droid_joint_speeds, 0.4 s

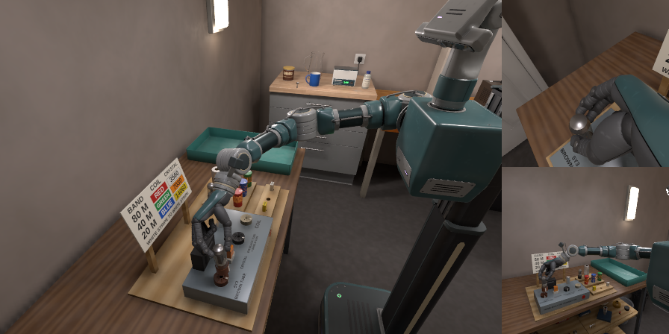R joints 79 -3 -84 61 97 -41 39, 556 324 173, -44 57 -69, 84 54 -9, 23, tips 15 26 124, 24 65 125, 6 64 125, -10 43 56, -22 41 51. Torso joints 671. Base. Camera 397 721 668, 17 -83 -54, -98 -20 0

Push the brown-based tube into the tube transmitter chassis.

[-0.02, 0.05, -0.03, 0.10, -0.11, 0.14, 0.07, 0.91, 0.004, -0.001, 0.001, 0.000, 0.000, 0.000, 0.000, 0.000, 0.000, 0.000, 0.000, 0.000, 0.000, 0.000, 0.000, 0.000, 0.000, 0.000, 0.000]
